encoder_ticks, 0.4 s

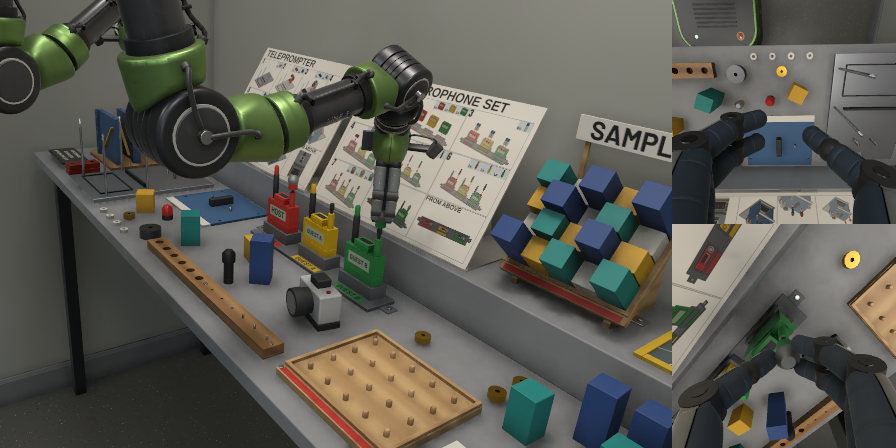R joints -2 7 98 26 -78 134, 543 -161 168, -4 -4 -100, -66 -75 5, 12, tips 0 -14 145, 12 15 146, -12 16 146. L joints 24 -13 136 -34 -99 -133, 328 398 272, 0 0 -100, 11 99 -1, 31, tips 0 25 145, 12 -23 147, -12 -24 146. Torso joints 824. Base. Camera -111 -848 501, 59 73 -36, 79 -60 8
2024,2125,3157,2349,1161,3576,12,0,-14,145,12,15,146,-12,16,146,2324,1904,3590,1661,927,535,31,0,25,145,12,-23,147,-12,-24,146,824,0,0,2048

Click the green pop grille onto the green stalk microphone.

2023,2123,3148,2349,1172,3571,0,0,-6,141,12,6,143,-12,8,143,2324,1904,3590,1661,927,535,31,0,25,145,12,-23,147,-12,-23,146,824,0,0,2048
